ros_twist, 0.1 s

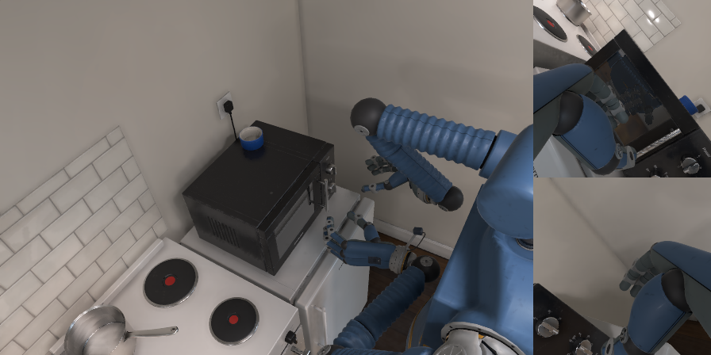R 522 -443 984, 89 28 -36, 30 -96 0, 106, tips 26 9 198, 37 141 200, 7 140 199, -22 141 193. L 515 -195 988, 80 -60 -10, -60 -80 0, 50, tips 27 -37 198, 37 -113 200, 7 -113 200, -22 -113 194. Camera 89 637 2138, 47 -54 -70, -82 -55 -13

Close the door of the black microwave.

finished: true
